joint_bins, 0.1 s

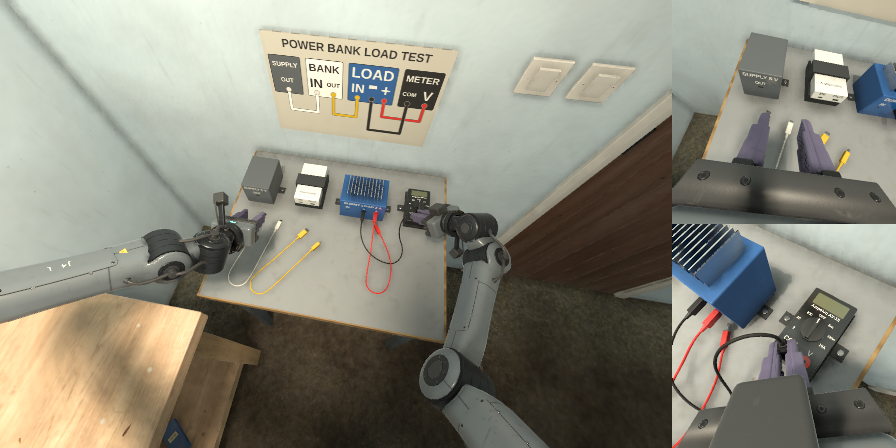R joints 26 -10 39 70 -42 -64 -30, 648 -247 61, 56 40 -73, 58 -82 0, 10. L joints 81 52 -117 106 -9 -40 -74, 595 221 149, 75 -14 -65, -19 -98 0, 36. Torso joints 577. Base. Head 0 62. Camera 224 0 809, 47 0 -88, 0 -100 0

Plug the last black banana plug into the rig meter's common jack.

128 129 127 126 129 130 127 0 128 128 128 128 128 128 128 98 128 128 128 128 128 128
